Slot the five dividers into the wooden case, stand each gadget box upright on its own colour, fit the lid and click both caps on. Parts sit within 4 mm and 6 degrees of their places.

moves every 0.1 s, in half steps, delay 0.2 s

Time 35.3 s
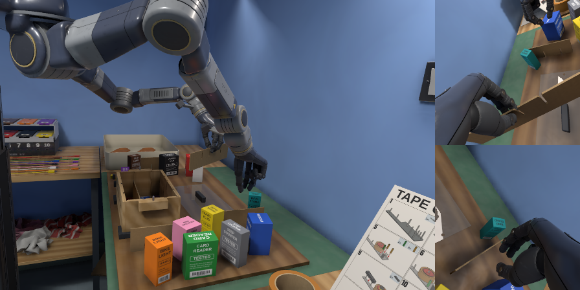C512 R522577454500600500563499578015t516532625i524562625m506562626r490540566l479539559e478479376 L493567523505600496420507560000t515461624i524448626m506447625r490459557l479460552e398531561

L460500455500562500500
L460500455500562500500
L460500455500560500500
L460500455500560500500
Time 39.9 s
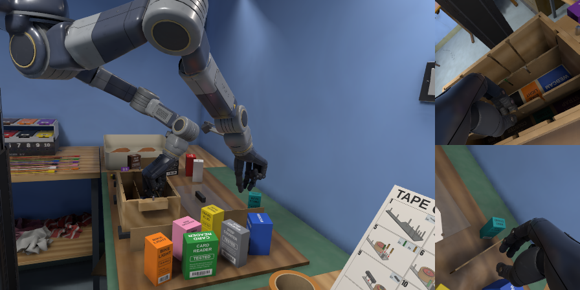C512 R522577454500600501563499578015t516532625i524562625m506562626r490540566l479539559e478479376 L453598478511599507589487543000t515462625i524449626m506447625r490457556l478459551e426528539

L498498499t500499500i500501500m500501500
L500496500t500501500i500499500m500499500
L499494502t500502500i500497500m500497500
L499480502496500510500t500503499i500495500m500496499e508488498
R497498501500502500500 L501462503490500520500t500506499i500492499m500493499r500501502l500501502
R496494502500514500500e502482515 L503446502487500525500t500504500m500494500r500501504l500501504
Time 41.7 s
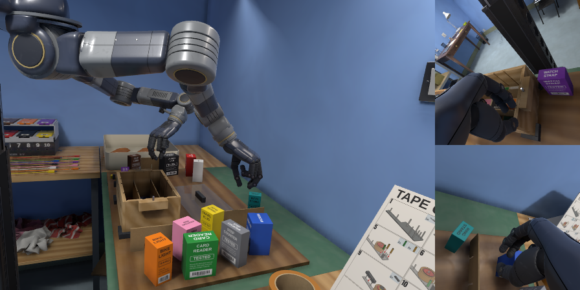C512 R523575459504600499597496475015t516532625i524562625m506562626r490540566l479539559e485493394 L444576522495600492551509586014t515468624i524439625m506439625r490460566l478462559e391523567

R499500509498560499500 L476502605503460499500e432496514
R499502509498562499500 L475500603503460499500e440496509
R500502507498562499500e493516574 L475500603502460501500e449494506
R500508507498560499500 L475500603502460501500e457492504
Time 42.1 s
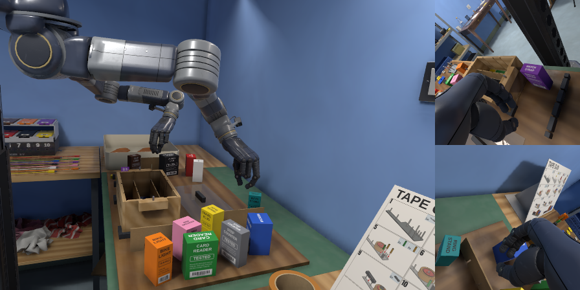C512 R523576461504600496570495429015t516532625i524562625m506562626r490540566l479539559e485499409 L439576549498600491518509598014t515468624i524439625m506439625r490460566l478462559e374523571

R503516507498556499500 L475500603503460499500e466492502
R500530504498542499500 L476500601503460499500e473492502
R500538500498524499500 L476502601503460499500e482490503
R499526497 L477508597503462499500e493492503
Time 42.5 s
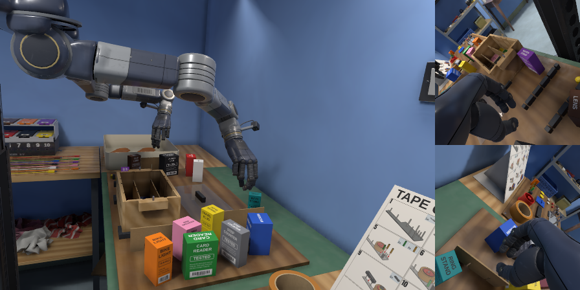C512 R523581463503600493539493408015t516532625i524562625m506562626r490540566l479539559e483504423 L433577572501600492486508599014t515468624i524439625m506439625r490460566l478462559e365521571

R500508496501502498500 L479514589503464499500e503496502
L485526564502474501500e513502499
L490534534502486501500e517508499
L497524512
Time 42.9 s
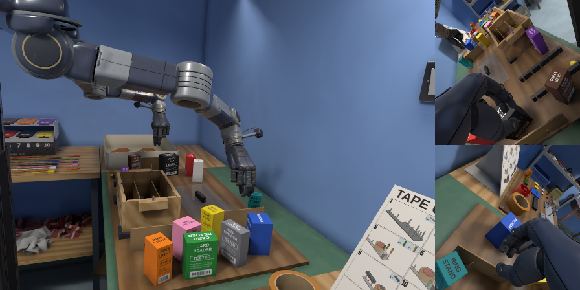C512 R523583463503600493537493407015t516532625i524562625m506562626r490540566l479539559e482507425 L430580589502600493465508593014t515468624i524439625m506439625r490460566l478462559e365520571

L500508500
L500500496501500498500
hold
L498498496
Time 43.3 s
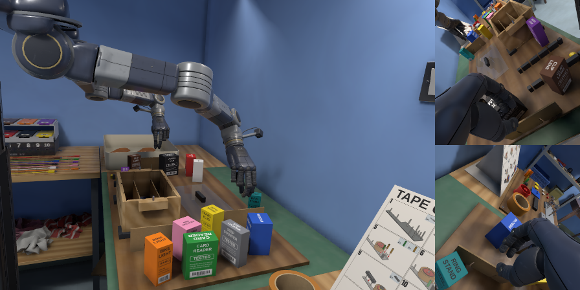C512 R524584463503600493537493407015t516532625i524562625m506562626r490540566l479539559e482507425 L430584591503600493462507592014t515468624i524439625m506439625r490460566l478462559e366521571

hold
hold
L500496496
L500496493
hold
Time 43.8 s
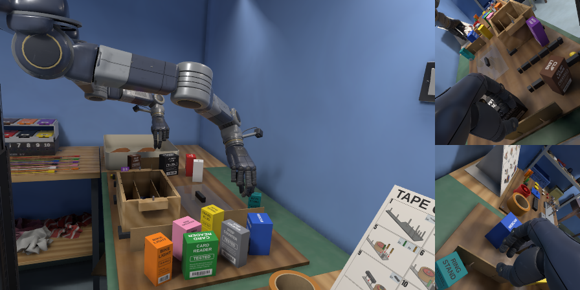C512 R524583463503600493537493407015t516532625i524562625m506562626r490540566l479539559e482507425 L430584591503600493463507592014t515468624i524439625m506439625r490460566l478462559e366521571

R499498497
hold
R499508497
R499530494
R500548493
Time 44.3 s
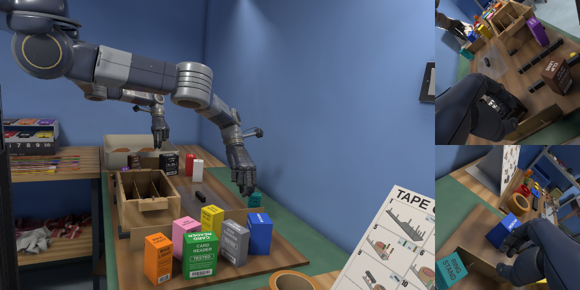C512 R524584463503600493537493407015t516532625i524562625m506562626r490540566l479539559e482507425 L430584590503600493462507592014t515468624i524439625m506439625r490460566l478462559e365522571

R500552493499500502500
R499550494
R499544497
R499530497
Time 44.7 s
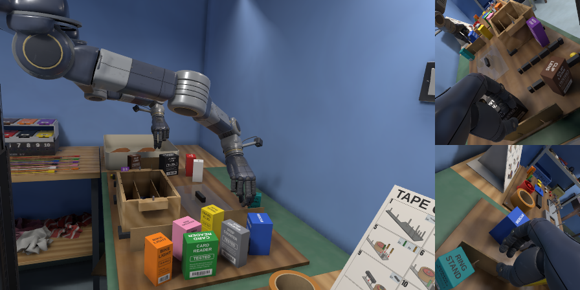C512 R524594462502600493537493407015t516532625i524562625m506562626r490540566l479539559e479514428 L430584590503600493463507592014t515468624i524439625m506439625r490460566l478462559e365522571

R497514498
hold
L499498497
hold
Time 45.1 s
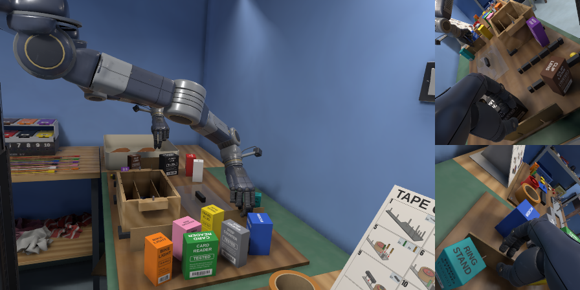C512 R524600462502600493537492407015t516532625i524562625m506562626r490540566l479539559e478517430 L430584590503600493463507592014t515468624i524439625m506439625r490460566l478462559e365522571

R499498497t499505500i500495500m500495500
hold
Rt500505500i500495500m500494500
Rt500505500i500495500m500494500
Rt500505500i500495500m500494500
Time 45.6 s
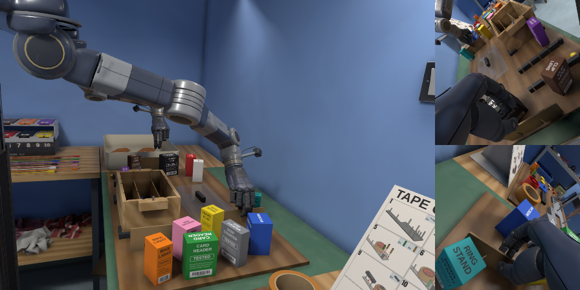C512 R524600462502600493537492407005t515536625i524557625m506557626r490540566l479539559e478517430 L430584590503600493463507592014t515468624i524439625m506439625r490460566l478462559e365522571

Rt500505500i500495500
Rt500505498i499498499m500498498
Rt501510496i498497498m500496497r500500498l500500498
Rt502515494i498495497m500493496r500500497
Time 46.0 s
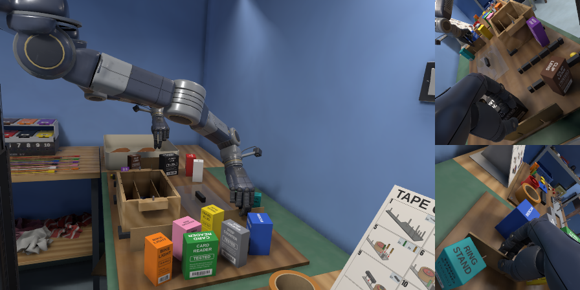C512 R524600462502600493537492407000t515538625i524553626m506553626r490540566l479539559e478517430 L430584590503600493463507592014t515468624i524439625m506439625r490460566l478462559e365521571

Ri499494497r500500497l501500497
Ri499493497r500500497
Rr500500497l501500498e496514500
Ri498493498r500500497l500500498e493528493
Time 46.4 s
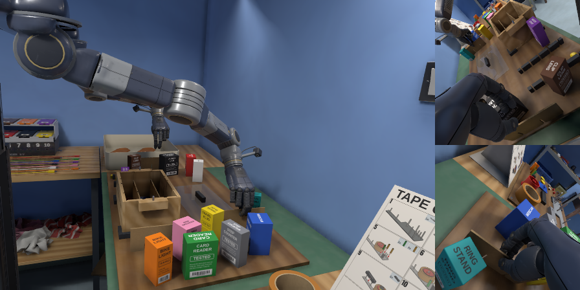C512 R524600462502600493537492407000t515540624i524554625m507553625r490540563l479539557e478517430 L430584590503600493463507592014t515468624i524439625m506439625r490460566l478462559e365522571

Re489534491
Rm498492496r500500497l500500498e487534494
Re486530496
Rt501514495r500501498l500501498e486530500
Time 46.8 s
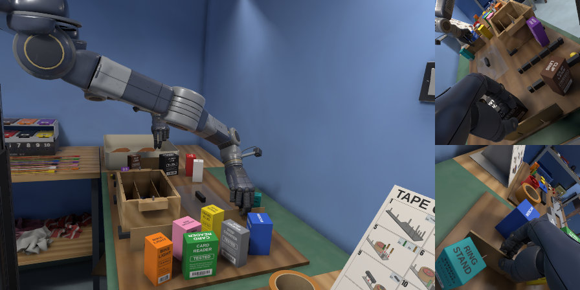C512 R524600462502600493537493407000t515540624i523554625m507553625r490540560l479540554e476524427 L430584590503600493463507592014t515468624i524439625m506439625r490460566l478462559e365521571

Re483532501
Re482532503
Rm500493497r499501499l500501499e481528504
Re480526509
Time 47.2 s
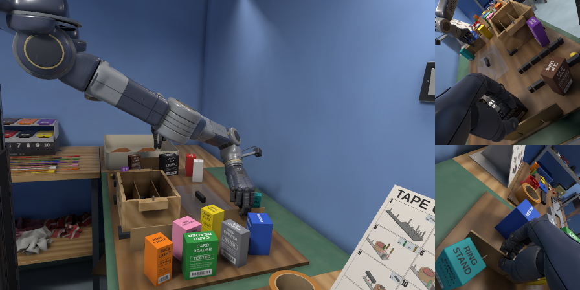C512 R524600462502600493537493407000t515540624i523554625m505553625r490540558l479540552e473531427 L430584590503600493463507592014t515468624i524439625m506439625r490460566l478462559e365522571

Re480524509
Rr500501499e479524510
Re478522512
Re477520514
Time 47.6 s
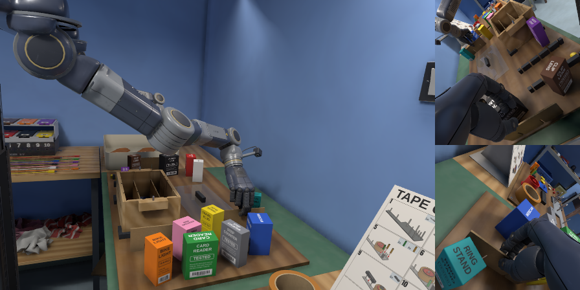C512 R524600462502600493537493407000t515540624i523554625m506553626r490541557l478541551e468537428 L430584590503600493463507592014t515468624i524439625m506439625r490460566l478462559e365522571

Re478518517
Re478516517
Re477514518
Re477512521
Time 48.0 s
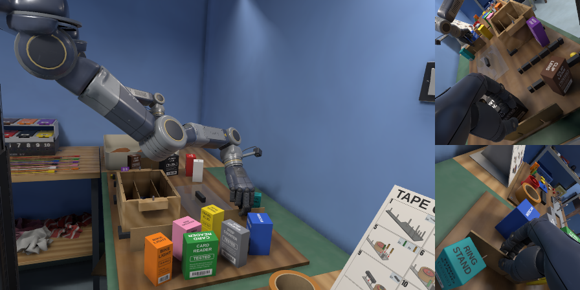C512 R524600462502600493537493407000t515540624i523554625m506553626r490542556l478541551e463542430 L430584590503600493463507592014t515468624i524439625m506439625r490460566l478462559e365522571

Re477510521
Re479508522
Re479506522
Re479504522
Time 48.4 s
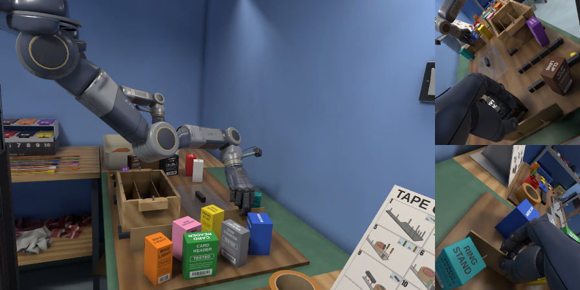C512 R524600462502600493537493407000t515540624i523554625m506553626r490542556l478541551e458545434 L430584590503600493463507592014t515468624i524439625m506439625r490460566l478462559e365521571

Re481502523
Re480500525
Re481498526
Re481496526
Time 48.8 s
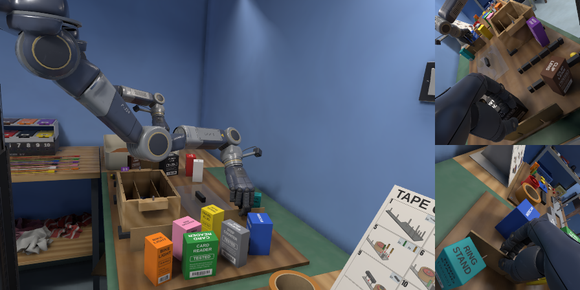C512 R524600462502600493537493407000t515540624i523554625m506553626r490542556l478541551e453546439 L430584590503600493463507592014t515468624i524439625m506439625r490460566l478462559e365522571

R499498497e483494527
R499480497e488494519
R499454497e495496508
R498428496e500494507
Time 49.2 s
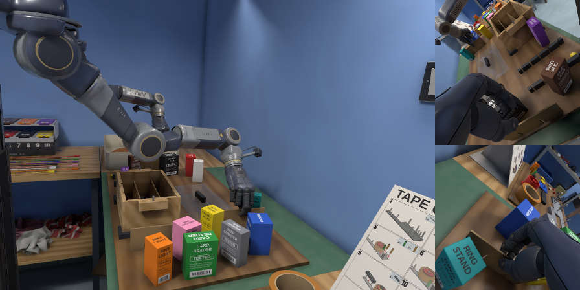C512 R524599462502600493537493407000t515540624i523554625m506553626r490542556l478541551e449546444 L430584590503600493463507592014t515468624i524439625m506439625r490460566l478462559e365522571

R498408496
R490400496500492500500
R481402497500478500500
R467426496500462500500
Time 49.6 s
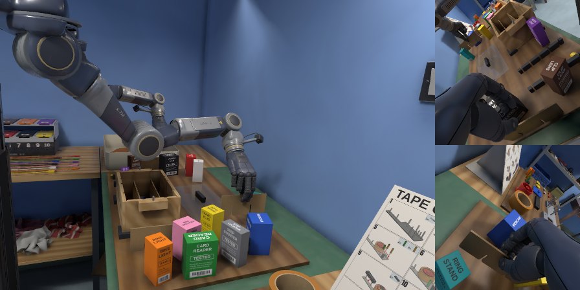C512 R524582462503600493537493408000t515540624i523554625m506553626r490542556l478541551e449545445 L430584590503600493463507592014t515468624i524439625m506439625r490460566l478462559e365521571

R457454497500450500500
R453478496500444500500
R451490495500442500500
R451496495500440500500
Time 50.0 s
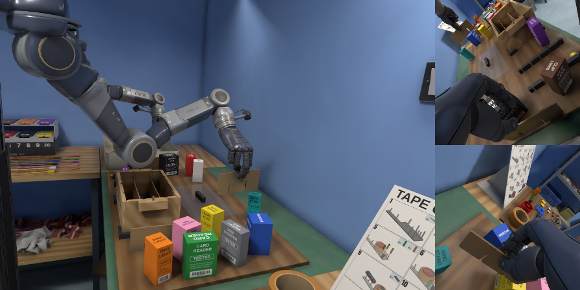C512 R515568462505600495569493428000t515540624i523554625m506553626r490542556l478541551e441555439 L430584590503600493463507592014t515468624i524439625m506439625r490460566l478462559e365522571

R453500496500440500500t500514495m500493496r500501499
R453500496500442500500
R454500494500442500500
R454500494500442500500
